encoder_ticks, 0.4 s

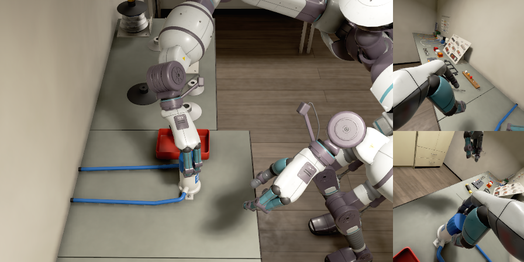R joints 148 14 -114 80 -36 49 129, 755 178 115, 1 1 -100, -11 99 1, 51, tips 18 21 153, 30 95 155, 5 91 155. L joints 93 91 -35 135 57 -80 121, 645 426 248, 61 -33 -72, -49 -87 0, 27, tips 21 -26 153, 22 -91 155, 9 -54 93. Torso joints 294. Camera 898 1057 1114, -13 -70 -70, -98 20 -1
3734,2203,753,2963,1641,2609,3515,51,18,21,153,30,95,155,5,91,155,3108,3079,1644,3582,2700,1143,3419,27,21,-26,153,22,-91,155,9,-54,93,294

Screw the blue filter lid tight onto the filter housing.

3650,2125,848,2773,1668,2936,3146,64,20,17,153,30,102,154,6,100,154,3110,3080,1646,3582,2703,1142,3418,26,21,-25,153,21,-91,155,9,-54,93,292
